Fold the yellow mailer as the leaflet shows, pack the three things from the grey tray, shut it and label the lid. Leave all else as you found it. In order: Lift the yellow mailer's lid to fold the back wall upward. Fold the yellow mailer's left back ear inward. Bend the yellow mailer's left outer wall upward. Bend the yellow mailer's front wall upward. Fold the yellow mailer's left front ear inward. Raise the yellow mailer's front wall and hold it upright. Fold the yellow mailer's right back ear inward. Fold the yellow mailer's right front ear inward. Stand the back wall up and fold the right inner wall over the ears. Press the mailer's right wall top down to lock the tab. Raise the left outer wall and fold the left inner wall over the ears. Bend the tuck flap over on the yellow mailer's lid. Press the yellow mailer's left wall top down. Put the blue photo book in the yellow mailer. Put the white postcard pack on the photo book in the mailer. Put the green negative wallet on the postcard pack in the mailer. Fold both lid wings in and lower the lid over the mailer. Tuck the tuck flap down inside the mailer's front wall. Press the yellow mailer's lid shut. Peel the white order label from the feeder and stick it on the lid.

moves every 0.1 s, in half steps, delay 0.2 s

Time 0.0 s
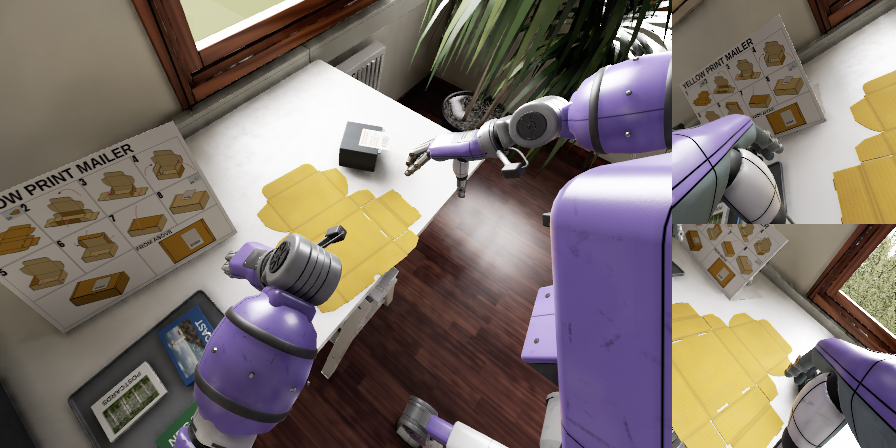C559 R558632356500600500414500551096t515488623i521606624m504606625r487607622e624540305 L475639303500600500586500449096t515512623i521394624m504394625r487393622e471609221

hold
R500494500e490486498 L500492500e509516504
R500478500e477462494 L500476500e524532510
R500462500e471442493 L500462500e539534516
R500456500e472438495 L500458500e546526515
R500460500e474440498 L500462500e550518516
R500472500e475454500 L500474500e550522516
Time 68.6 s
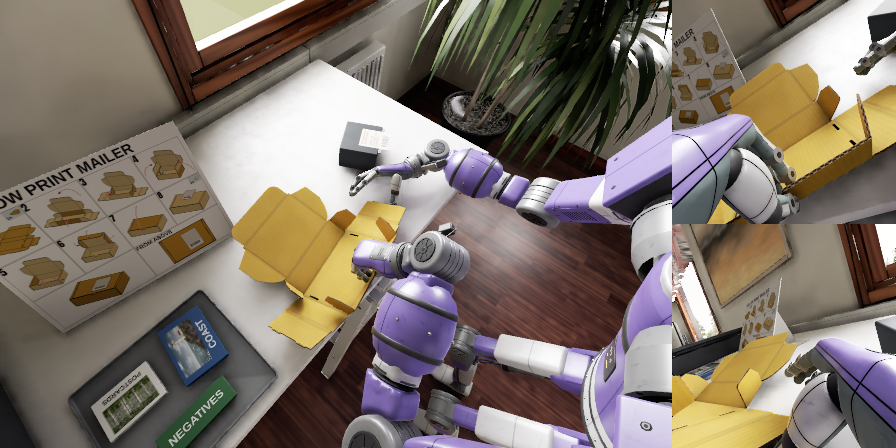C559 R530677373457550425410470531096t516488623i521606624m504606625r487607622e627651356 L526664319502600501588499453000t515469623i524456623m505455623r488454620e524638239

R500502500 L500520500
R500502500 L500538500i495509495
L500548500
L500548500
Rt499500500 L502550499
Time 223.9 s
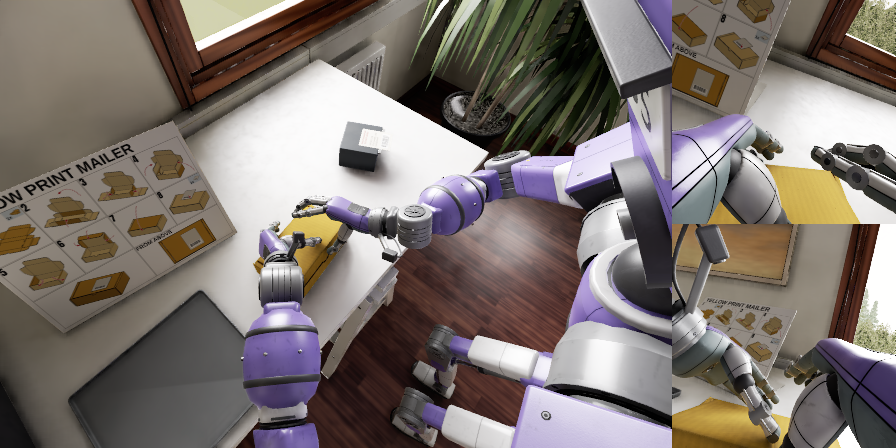C559 R496656338434575494435447554096t513492623i521605624m504606626r488607622e607640369 L483663341545562564588482456096t515509623i521395624m504394625r487399623e497631225

R539460553t502495500e547446548 L509520496518498527500r501501500
R538454574e551434551 L511522494521498530500r500498500
R528462578e548434545 L509520494520500527500r500497499
R515464585 L505514497511500516500t498498500r500496499
R508470578 L504512499504500507500r500495499
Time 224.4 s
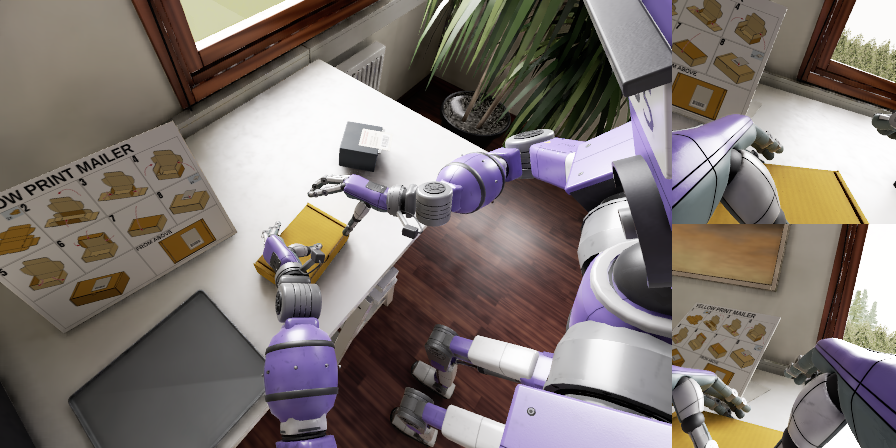C559 R505647351434575494435447554096t514488623i521605624m504606626r488607622e618627379 L484667340532560573589507456096t515508623i521395624m504394625r488399623e505639220

R502482551 Lt494499500
Lr500497499
Lt493499500
hold
Lt492498500
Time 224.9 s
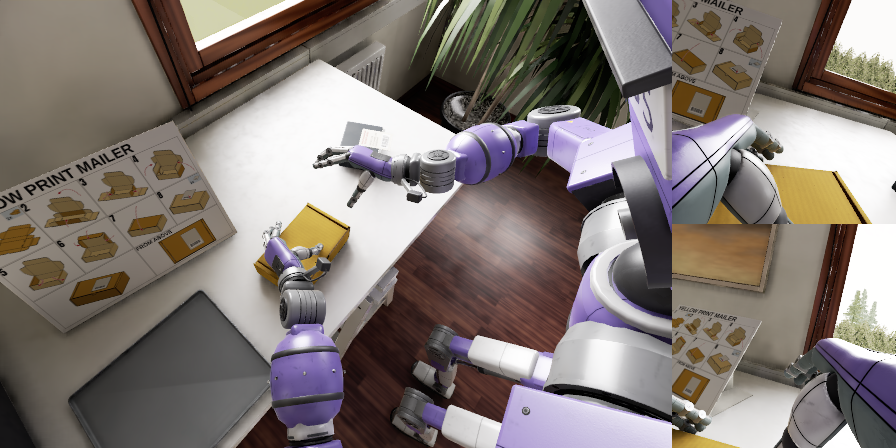C559 R506643362434575494435447554096t514488623i521605624m504606626r488607622e623620383 L485667340531560574589510455096t518508623i521395624m504394625r488393621e506640220

hold
R500502500
R498504500
Lt491498500
hold
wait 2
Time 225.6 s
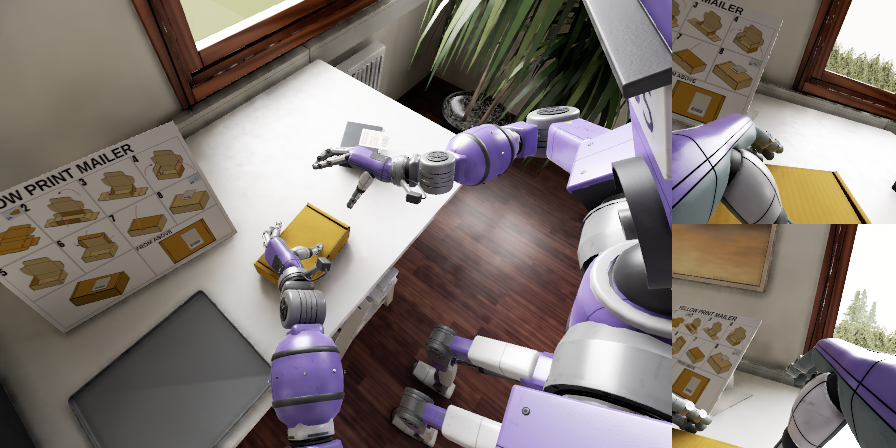C559 R505643362434575494435447554096t514488623i521605624m504606626r488607622e622620382 L485667340531560574589509456096t518508623i521395624m504394625r488393621e506640220

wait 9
Lt492499499
hold
Lt492499500
hold
hold
hold
Lt492499499
hold
hold
hold
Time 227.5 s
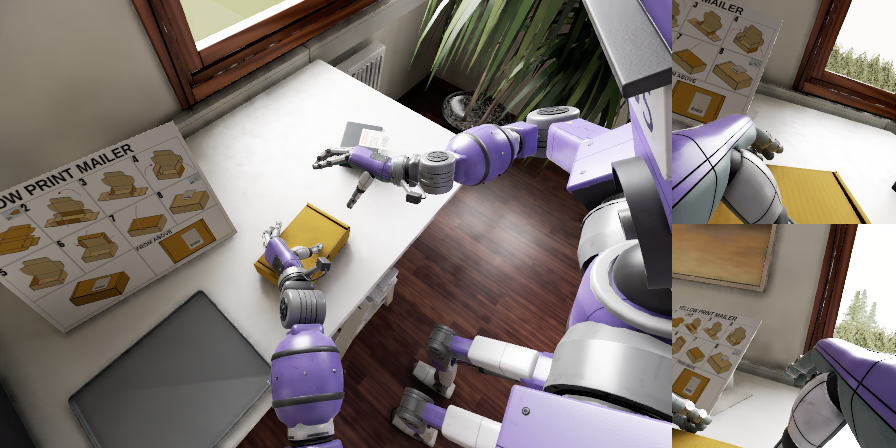C559 R505643362434575494435447554096t514488623i521605624m504606626r488607622e622620382 L485667340531560574589509456096t518508623i521395624m504394625r488393621e506640220

Lt493499500
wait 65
Lt492499499
hold
hold
hold
hold
hold
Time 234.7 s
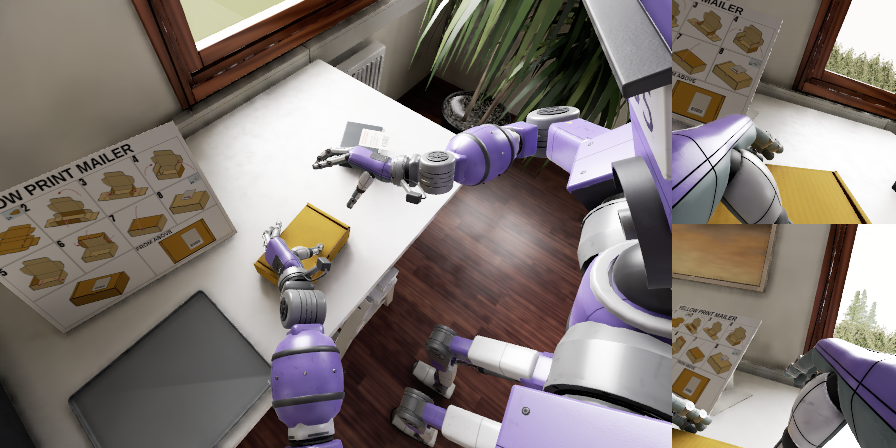C559 R505643362434575494435447554096t514488623i521605624m504606626r488607622e622620382 L485667340531560574589510456096t518508623i521395624m504394625r488393621e506640220

hold
hold
hold
hold
hold
hold
hold
hold
hold
Lt492499500
hold
hold
hold
hold
hold
hold
hold
hold
hold
hold
hold
hold
hold
hold
hold
hold
hold
hold
hold
hold
hold
hold
Lt491499500
hold
hold
hold
hold
hold
hold
hold
hold
hold
hold
hold
Lt492499499
hold
hold
hold
Lt492499500
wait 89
Lt491499500
hold
hold
Lt491499499
hold
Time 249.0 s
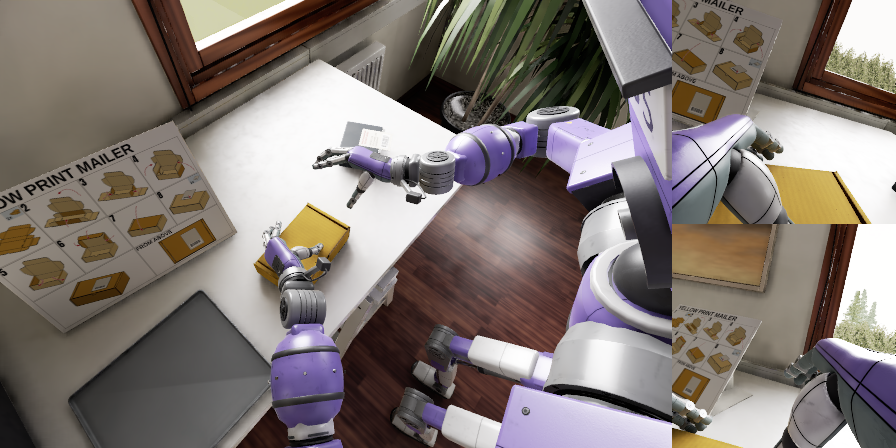C559 R505643362434575494435447554096t514488623i521605624m504606626r488607622e622620382 L485667340531560574589509456096t518508623i521395624m504394625r488393621e506640220

hold
hold
Lt492499500
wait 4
Re503506495
Re509528482
Re512550467
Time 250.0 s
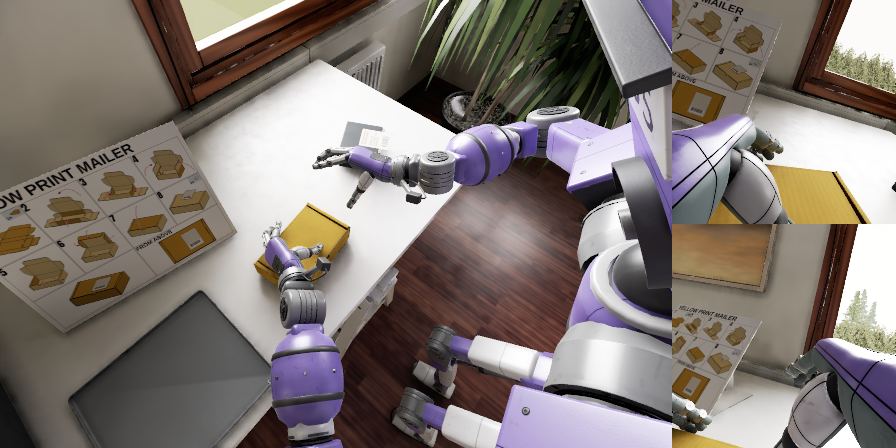C559 R505643362434575494435447554096t514488623i521605624m504606626r488607622e623621382 L485667340531560574589509456096t518508623i521395624m504394625r488393621e506640220

Re512560459
Re510564451
Re505564446
Re502564440
Re497564433 Lt492499499
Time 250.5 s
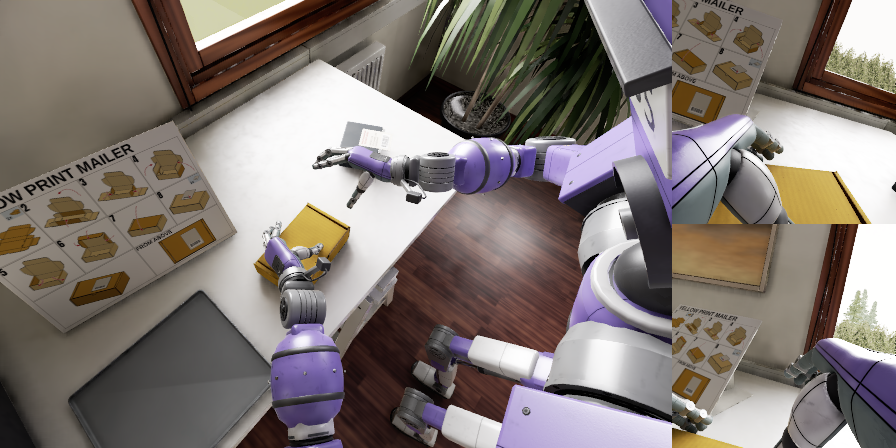C559 R505643362434575494435447554096t514488623i521605624m504606626r488607622e625635371 L485667340531560574589510456096t518508623i521395624m504394625r488393621e506640220

Re491562428
Re486560423
Re480556420 Lt493499500
Re473552416
Re467546411
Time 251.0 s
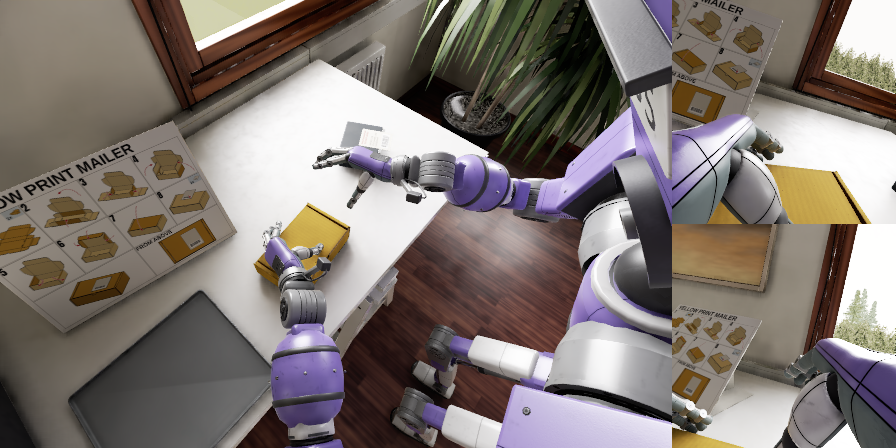C559 R506643362434575493435447554096t514488623i521605624m504606626r488607622e623651352 L485667340531560574589510456096t518508623i521395624m504394625r488393621e506640220

Re464538413
Re474522444
hold
hold
hold
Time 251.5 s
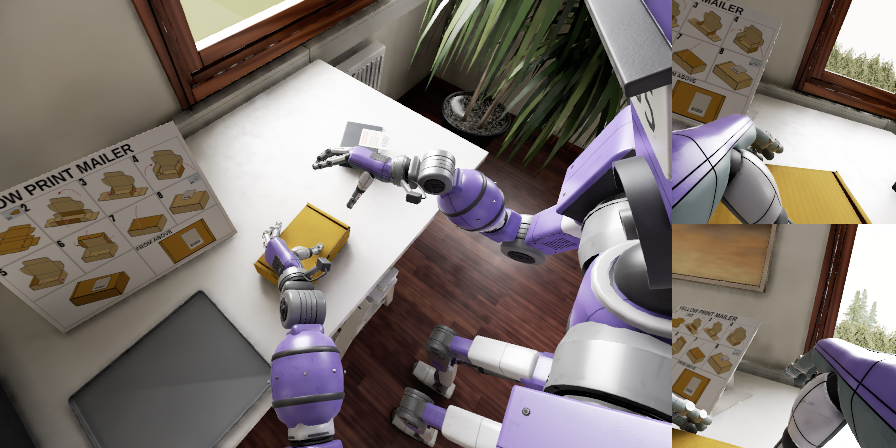C559 R505643362434575494435447554096t514488623i521605624m504606626r488607622e616659336 L485667340530560574589510456096t519508623i521395624m504394625r488393621e506640220

hold
R535502530500500490500t501505501i500494501m500495500r500495500 L493486506492498489500t495488502i500505501m500506500r500506500
R569506557500498482500t501511501i500489501m500489500r500489500 L484462511483496477500t496483502i500511501m500511500r500512500
R586506570501498477500t500511501i500489500m500489500r500489500 L478432504483496475500t499485501i500513501m500512500r500512500
R586506570501498477500t500512500i500493499m500489500r500489500 L479422488483498477500t501490500i500511500m500512500r500512500
R584504569501498477500t500512500i500493499m500488500r500489500 L474416473484504483500t501493500i500511500m500512500r500512500
